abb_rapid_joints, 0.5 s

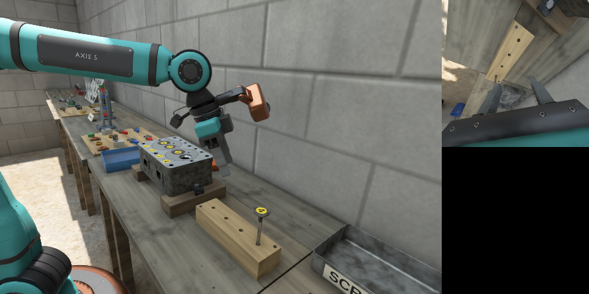R joints 37 -15 112 -4 62 12, 468 -325 996, 25 -26 -93, 74 67 1, 60. Camera 114 -705 1233, 62 70 -35, 76 -66 3
MoveAbsJ [37.1,-15.0,111.9,-4.0,62.1,12.3], vmax, fine, tool0;
g_MoveTo 59.5;

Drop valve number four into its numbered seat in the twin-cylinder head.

MoveAbsJ [46.8,-8.0,106.5,-3.5,60.2,9.7], vmax, fine, tool0;
